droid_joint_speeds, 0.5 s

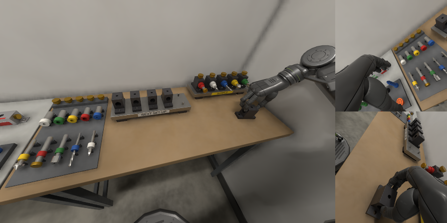R joints 98 79 -63 77 121 -100 -72, 459 -477 53, 0 0 -100, 21 98 0, 38, tips 15 18 124, 24 71 126, 6 71 125, -10 42 56, -22 42 51. L joints 156 77 -87 122 101 -102 46, 386 323 213, 0 0 -100, -100 0 0, 96, tips 15 12 123, 21 -106 124, 4 -106 125, -13 -107 122, -28 -104 102. Torso joints 118. Base. Head -15 31. Camera 217 -24 361, 66 -22 -72, -24 -97 7

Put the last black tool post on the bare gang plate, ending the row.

[0.21, -0.16, 0.14, -0.02, -0.07, -0.16, 0.37, 0.75, -0.002, -0.008, 0.003, 0.001, 0.003, 0.000, 0.000, 0.003, 0.002, 0.000, 0.000, 0.000, 0.000, 0.000, 0.000, 0.00, 0.00, 0.00, 0.00, 0.00, 0.00, 0.00, 0.00, 0.000, 0.000, 0.000, 0.000, 0.000, 0.000, 0.000, 0.000, 0.000, 0.000, 0.000, 0.000, 0.000, 0.000, 0.000, 0.000, 0.000, 0.000, 0.000, 0.00, 0.00]
